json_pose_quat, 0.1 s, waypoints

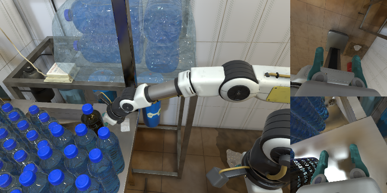R 756 -229 24, 66 -6 -75, -8 -100 0, 55. L 338 40 182, 0 0 -100, 0 -100 0, 72. Camera 509 207 611, 12 -70 -70, -99 -11 -5
{"right": {"position": [0.756, -0.229, 0.024], "rotation": [0.015, 0.935, -0.038, 0.351], "gripper": 0.055}, "left": {"position": [0.338, 0.040, 0.182], "rotation": [0.001, -1.000, 0.000, 0.001], "gripper": 0.072}}

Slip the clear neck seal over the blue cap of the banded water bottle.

{"right": {"position": [0.755, -0.229, 0.025], "rotation": [0.015, 0.935, -0.038, 0.352], "gripper": 0.033}, "left": {"position": [0.338, 0.040, 0.183], "rotation": [0.000, -1.000, 0.000, 0.000]}}
